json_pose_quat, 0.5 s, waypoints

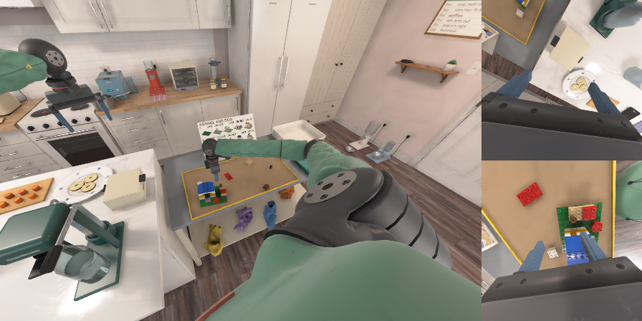R 676 -397 136, 0 -1 -100, -91 42 0, 70. L 899 -36 533, 0 0 -100, 0 100 0, 110. Camera 125 -62 846, 52 -51 -69, -70 -71 1
{"right": {"position": [0.676, -0.397, 0.136], "rotation": [0.001, 0.540, -0.842, 0.004], "gripper": 0.070}, "left": {"position": [0.899, -0.036, 0.533], "rotation": [0.001, 0.000, -1.000, -0.001], "gripper": 0.110}}

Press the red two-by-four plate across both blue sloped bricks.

{"right": {"position": [0.694, -0.499, 0.109], "rotation": [0.001, 0.628, -0.778, 0.000], "gripper": 0.074}}
